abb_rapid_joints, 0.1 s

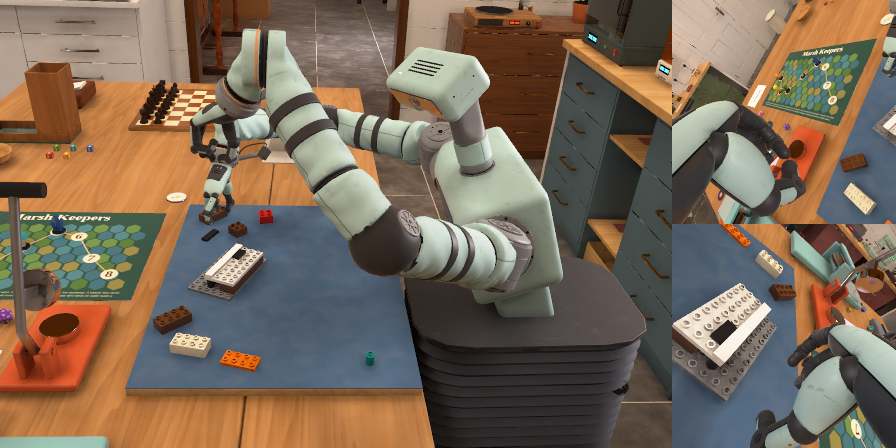R joints 96 56 -54 84 123 -81 6, 635 -101 102, -3 2 -100, 42 91 0, 33, tips 13 9 94, 13 72 95, 5 37 62. L joints 128 71 -56 81 136 -115 57, 587 204 368, 0 0 -100, -90 44 0, 0, tips 15 -30 90, 15 -48 92, 5 -37 62. Torso joints 93. Base. Camera 442 1098 775, -4 -87 -50, -100 3 3
T_ROB_R: MoveAbsJ [95.6,56.4,-54.3,84.3,122.7,-80.5,6.0], vmax, fine, tool0;
T_ROB_R: g_MoveTo 33.3;
T_ROB_R: Set_thumb [12.9,8.7,93.5];
T_ROB_R: Set_index [12.7,72.5,94.8];
T_ROB_R: Set_middle [5.2,36.7,62.4];
T_ROB_L: MoveAbsJ [128.3,70.7,-55.9,80.7,135.7,-115.1,57.4], vmax, fine, tool0;
T_ROB_L: g_MoveTo 0.0;
T_ROB_L: Set_thumb [14.9,-30.4,90.3];
T_ROB_L: Set_index [15.3,-47.9,92.0];
T_ROB_L: Set_middle [5.5,-36.5,61.9];
Set_torso [93.4];
Set_base [0.0,0.0,0.0];

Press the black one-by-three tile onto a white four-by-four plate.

T_ROB_R: MoveAbsJ [94.2,56.9,-52.8,77.4,126.3,-83.3,0.1], vmax, fine, tool0;
T_ROB_R: g_MoveTo 36.1;
T_ROB_R: Set_thumb [12.4,6.1,94.4];
T_ROB_R: Set_index [12.7,73.1,94.9];
T_ROB_R: Set_middle [5.2,36.7,62.5];
T_ROB_L: Set_thumb [15.0,-30.4,90.3];
T_ROB_L: Set_index [15.3,-48.0,91.2];
T_ROB_L: Set_middle [5.4,-36.6,61.5];
